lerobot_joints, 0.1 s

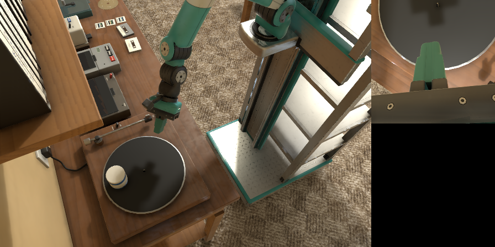R joints -8 47 108 -22 -12 150, 757 74 996, 50 44 -74, 65 -76 0, 0. Torso joints 789. Camera 883 533 1752, -24 -49 -84, -90 43 0
{"j1.pos": -8.4, "j2.pos": 47.5, "j3.pos": 108.4, "j4.pos": -21.6, "j5.pos": -12.1, "j6.pos": 149.9, "grip.pos": 0, "t1.pos": 789.4}

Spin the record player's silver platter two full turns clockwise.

{"j1.pos": -6.5, "j2.pos": 46.4, "j3.pos": 108.8, "j4.pos": -22.6, "j5.pos": -10.8, "j6.pos": 148.6, "grip.pos": 0, "t1.pos": 789.4}
